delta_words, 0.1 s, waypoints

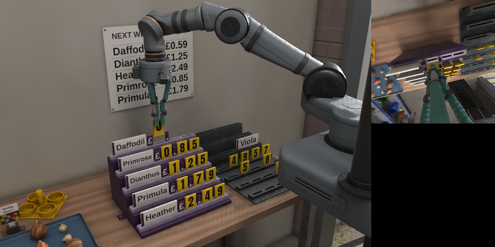R -96 380 1021, 0 100 0, 48 0 88, 11. Base. Camera 623, -1 36 93, 100 2 0

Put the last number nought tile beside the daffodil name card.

R left 1 down 20 away 1 tipaway 0 close 11 B500500500
